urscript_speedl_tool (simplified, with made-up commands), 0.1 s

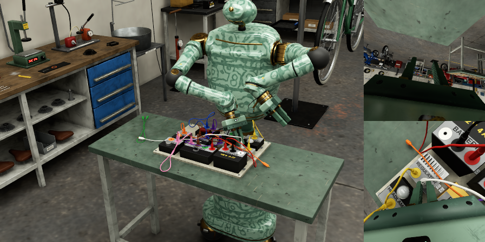R 233 957 1727, 24 84 -48, -89 0 -46, 11. L 412 799 1615, 63 67 -40, 52 1 85, 40. Base. Camera 1877, -2 43 90, 100 5 0

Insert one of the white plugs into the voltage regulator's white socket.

right: speedl(in_tool([-0.006, 0.000, 0.010, 0.00, 0.00, 0.00]), a=5)
right: rq_move(254)
left: speedl(in_tool([0.000, 0.000, 0.000, 0.00, 0.00, 0.00]), a=5)
left: rq_move(161)
set_base([0.000, 0.000, 0.00])
